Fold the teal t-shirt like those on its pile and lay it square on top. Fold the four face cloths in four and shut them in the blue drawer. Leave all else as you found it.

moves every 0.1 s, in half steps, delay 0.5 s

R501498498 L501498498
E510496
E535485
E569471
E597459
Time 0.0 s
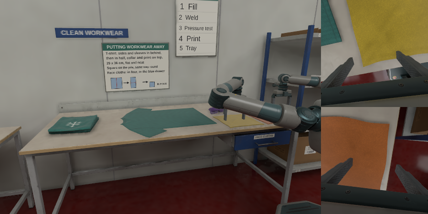C514 R742612637500600500599500514128e822557612 L629611585500600500599500514128e579557517

E609454
E600458
E572469
hold
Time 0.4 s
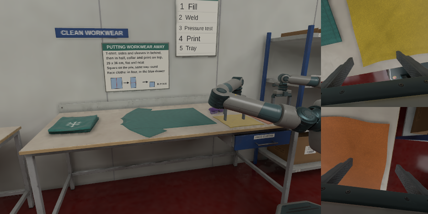C514 R742612637500600500599500514128e822557612 L629611585500600500599500514128e579557517

hold
hold
hold
hold
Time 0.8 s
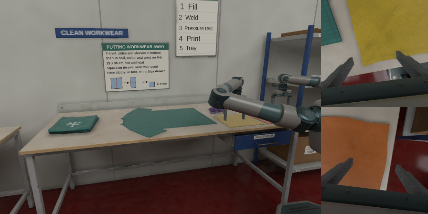C514 R742612637500600500599500514128e822557612 L629611585500600500599500514128e579557517

hold
hold
B500501500
B500505500
B500510500
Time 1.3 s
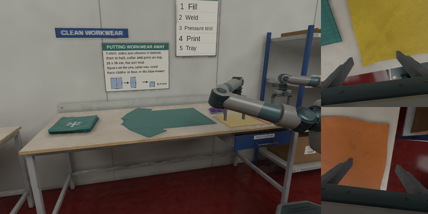C514 R742612637500600500599500514128e822557612 L629611585500600500599500514128e579557517

B500516500
B500521501
B500527501
B500531501
B500536501
B500540501
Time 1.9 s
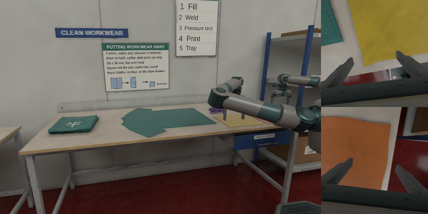C514 R739612637500600500599500514128e818557611 L626611585500600500599500514128e575557517

B500545501
B500549501
B500553501
B500557501
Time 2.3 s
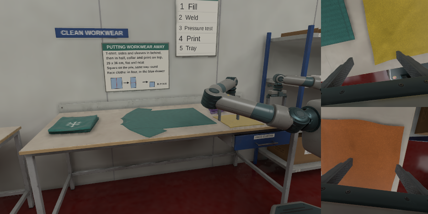C514 R727612635500600500599500515128e805557610 L614611583500600500599500515128e562557514

B500560501
B500563502
B500566502
B500569502
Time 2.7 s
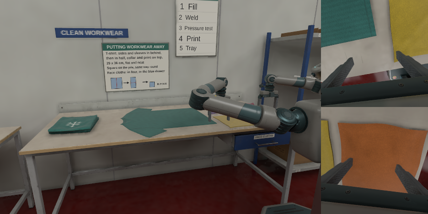C514 R707612632500600500599500515128e784557607 L594611579500600500599500515128e542557511

B500571501
B500573502
B500574502
B500575502
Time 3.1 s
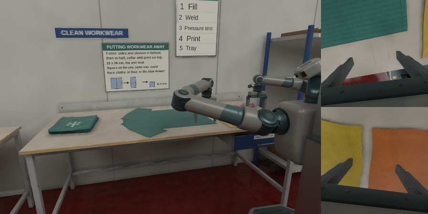C514 R680612629500600500599500515128e757557604 L568611575500600500599500515128e515557506

B500576501
B499576502
B499576502
B500576502
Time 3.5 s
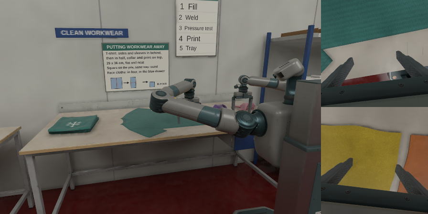C514 R649612624500600500599500516128e726557599 L537611570500600500599500516128e485557501

R504498498 B500575501
B500574502
B500572502
L504496498 B500570502
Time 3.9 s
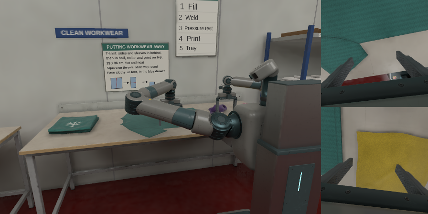C514 R616612619500600500599500516128e693557594 L505611564500600500599500516128e452557494

B500568501
B500566501
B500563502
B500560502
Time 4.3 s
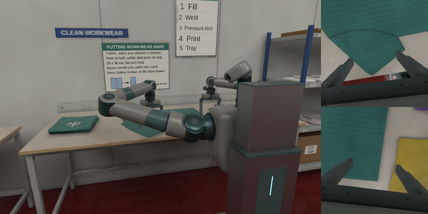C514 R584612613500600500599500517128e661557589 L473611558500600500599500517128e421557489

B500556501
B500552501
B500548501
B500544501
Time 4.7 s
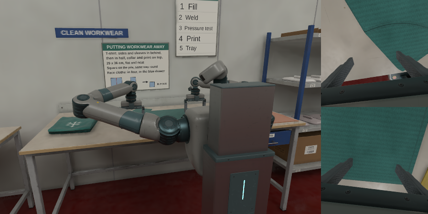C514 R555612608500600500599500517128e633557585 L444611553500600500599500517128e393557483

B500540501
B500536501
B500531501
B500525501
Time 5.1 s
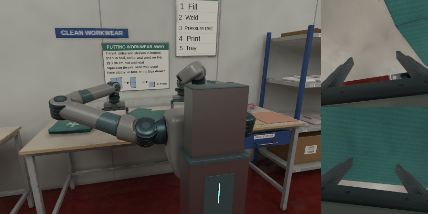C514 R531612604500600500598500518128e610557581 L420611548500600500598500518128e371557479

B500520500
B500515500
B500510500
hold
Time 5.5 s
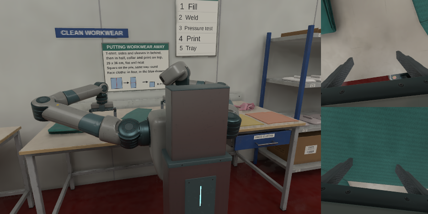C514 R515612601500600500598500518128e595557579 L404611545500600500598500518128e355557476

hold
hold
hold
R499492498e496496501 L499492498e501494502
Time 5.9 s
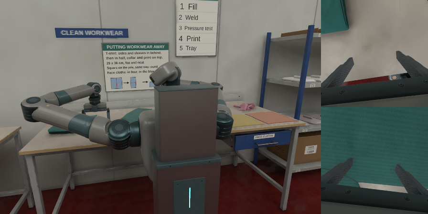C514 R507612600500600500598500518128e588557578 L396611543500600500598500518128e348556474

R499484498e496488501 L499484498e501486502
R502472499e498476501 L502472499e501474504
R504462499e498466501 L504462499e501464504
R504454499e498458501 L504452499e501456504
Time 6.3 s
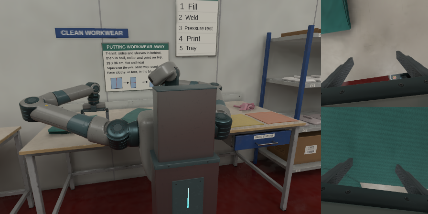C514 R507612600500600500598500518128e588557578 L396611543500600500598500518128e348557474

R503444497e496452501 L504444499e501452504
R501438497e496448500 L501438497e501448504
R501442497e496450501 L501442497e501448504
R502444499e496450501 L501442497e501448504
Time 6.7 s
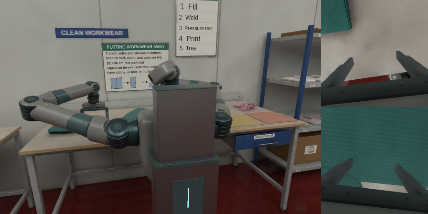C514 R506610600500600500598500518128e587553577 L395608543500600500598500518128e348553474

R502446499e496452501 L504446499e500448504
R502446499e496450501 L504446499e500448504
R502446499e496448501 L502446499e501446504
R504448499e498450501 L501448497e501448504
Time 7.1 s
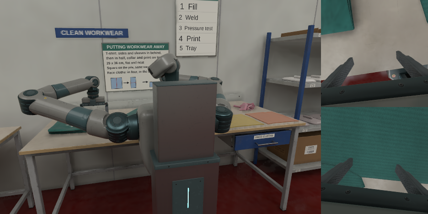C514 R506600600500600500598500518128e587544577 L395599543500600500598500518128e348545474

R504448499e498452501 L501448497e501450504
R503450497e498454501 L504450499e500452504
R501446497e496452501 L504446499e501450504
R501450497e496454501 L502450499e501450504
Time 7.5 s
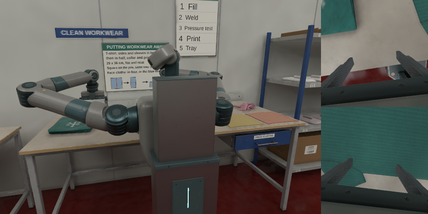C514 R506591600500600500598500518128e587535577 L396590543500600500598500518128e348536474

R502450499e496454501 L502450499e501450504
R502452499e496454501 L501450497e500452504
R502446499e496450501 L504444499e500448504
R504446499e496450501 L503444497e500446504
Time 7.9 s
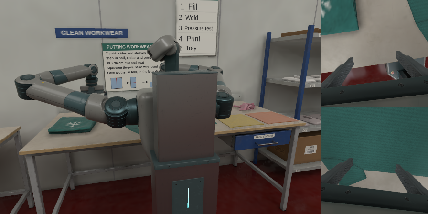C514 R506583600500600500598500518128e587527577 L395582543500600500598500518128e348527474

R503444497e496448501 L504444499e501444504
R503448497e498450501 L501446497e501448504
R501448497e496452501 L502448499e501450504
R502448499e496452501 L502446499e501450504
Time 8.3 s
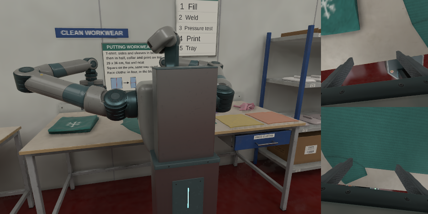C514 R506574600500600500598500518128e587518577 L395573543500600500598500518128e348519474

R502448499e496454501 L502448499e501450504
R504450499e496454501 L504450499e501452504
R503454497e496458501 L503454497e500454504
R504450499e496454501 L503450497e500452504
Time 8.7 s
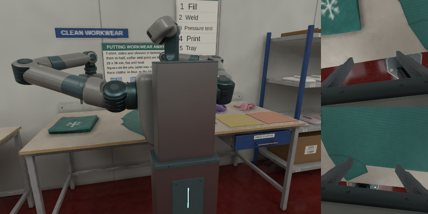C514 R506566600500600500598500518128e587509577 L395564543500600500598500518128e348510474

R504448499e496452501 L501446497e500448504
R502444499e496448501 L502444499e501446504
R503448497e496450501 L504446499e501448504
R501450497e496452501 L504448499e501450504
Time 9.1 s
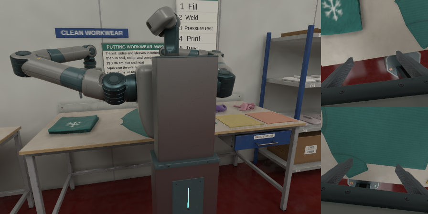C514 R506557600500600500598500518128e587501577 L395556543500600500598500518128e348502474

R503450497e496454501 L504450499e500450504
R502452499e497454503 L502452499e500450504
R504458499e497458503 L503458497e500452504
R504470499e497468503 L503468497e499462503
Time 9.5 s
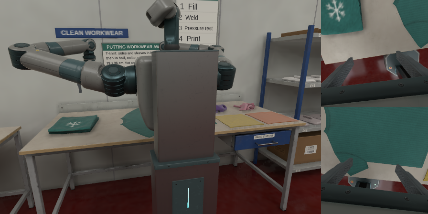C514 R506549600500600500598500518128e587493577 L395547543500600500598500518128e348493474

R503480497 L503480497
L502488499
hold
R502496499
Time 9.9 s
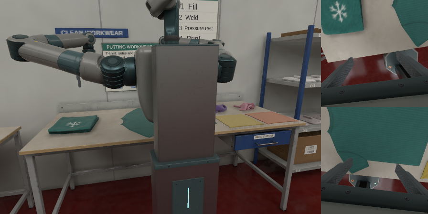C514 R506540600500600500598500518128e587484577 L395539544500600500598500518128e348485474

hold
hold
hold
E486496
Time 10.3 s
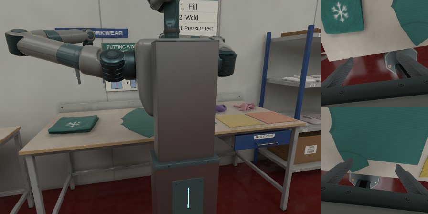C514 R506538600500600500598500518128e588482578 L395536543500600500598500518128e348482474

E458488
E424477
E397468
E386465
E395468
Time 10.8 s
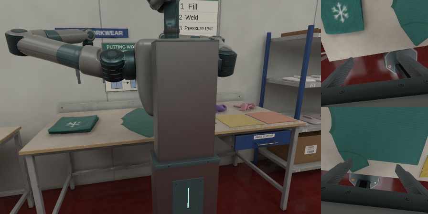C514 R506537600500600500598500518128e588482578 L395536543500600500598500518128e348482474

E423477
hold
hold
hold
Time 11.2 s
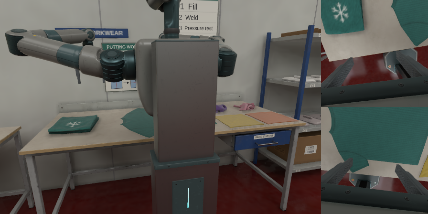C514 R506537600500600500598500518128e588482578 L395536543500600500598500518128e348482474

hold
hold
hold
hold
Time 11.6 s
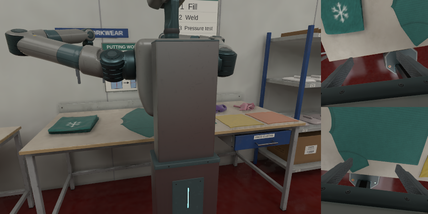C514 R506537600500600500598500518128e588482578 L395536543500600500598500518128e348482474

E493508
E472531
E447560
E429581
E429581
E449558
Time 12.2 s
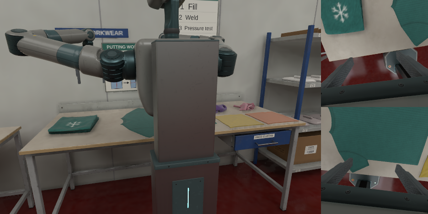C514 R506537600500600500598500518128e588482578 L395536543500600500598500518128e348482474

hold
hold
hold
hold
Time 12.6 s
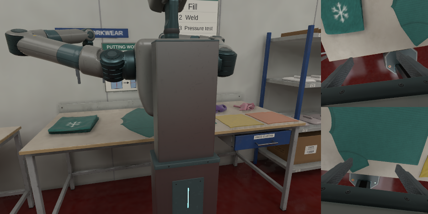C514 R506537600500600500598500518128e588482578 L395536543500600500598500518128e348482474

hold
hold
R513506498500496500500 L513506498500504500500
R523516498500490500493 L523516498500510500493
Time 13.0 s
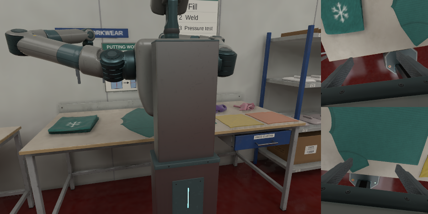C514 R506537600500600500598500518128e588482578 L395536543500600500598500518128e348482474

R539530500500482500500 L537530499500518500500
R553542500500474500494 L549542500500524500494
R567554501500468500500 L561554500500532500500
R575562501500464500493 L569562499500536500493
R579566501500460500500 L575566501500538500500e512502553
R581568502500460500494 L577568501500538500494e516504562
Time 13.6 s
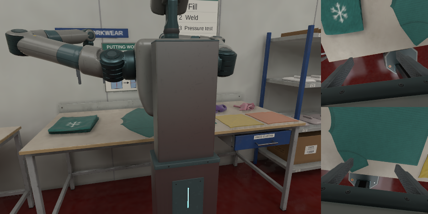C514 R508539600501600500598500521121e590484577 L397538543500600500599500515121e348482476

R581568502500460500500 L578568499500540498500e520504565
R583568502500460500494 L578568499502540498494e521510567
R582568500500458500500 L575568501502540498500e525510570
R581568502500458500493 L575570501500540498493
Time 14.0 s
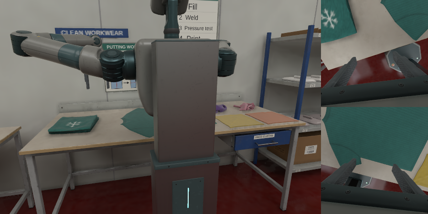C514 R519548600500600500592500539108e601491576 L407547544500600499600500496108e350483483

R581568502500460500500 L575568501500540498500
R581568502500460500494e563536468 L575568501500540500494
R581568502500460500500e560532467 L576568499502538500500
R581568502500460500494e558530467 L576570499502538498494
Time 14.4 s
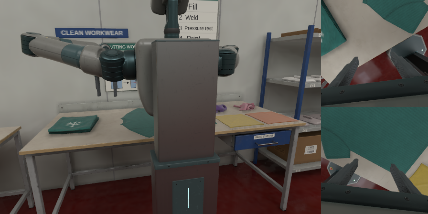C514 R532560601500600500580500560096e614499572 L420559544500600500596500473096e354484494

R580568499500460500500 L576570499500538498500
R580566499500460500493 L575568501500540498493
R579566501500460500500 L575568501500540498500
R579568501502460500494 L573570500500540498494e560540579
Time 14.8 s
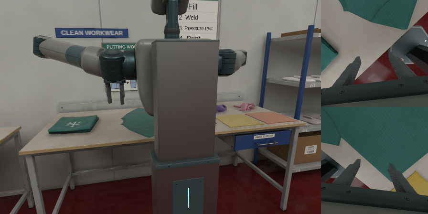C514 R546572601500600500563500578083e625505566 L432571544500600499587500451083e360486508

R579568501502460500500 L574570498500540500500
R579568501502458500493 L574568498502540500493
R579568501500458500500 L575568501502538498500
R579568501500460500494 L573568500502538498494
